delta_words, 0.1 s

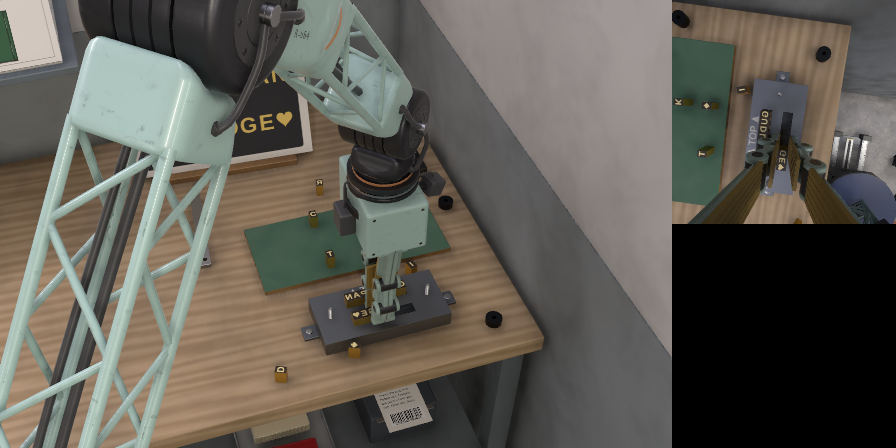R 47 1024 879, 0 100 1, 29 1 -96, 15. Base. Camera 1077, -1 70 71, 100 1 0

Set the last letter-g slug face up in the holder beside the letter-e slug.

R left 1 near 1 tipaway 0 close 15 B500500500
